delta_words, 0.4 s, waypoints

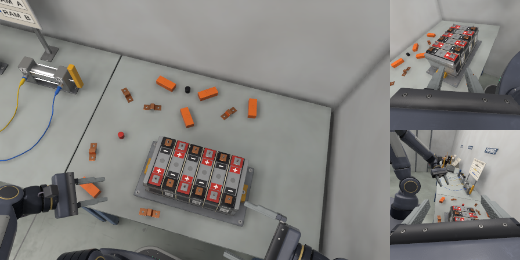R 130 717 95, -88 14 45, 37 -38 85, 110. L -227 854 219, 83 48 29, 20 23 -95, 44. Base. Camera 1099, 4 90 43, 100 -4 0

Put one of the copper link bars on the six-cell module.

R right 0 L right 86 down 140 near 12 tipnear 11 cw 12 tipleft 13
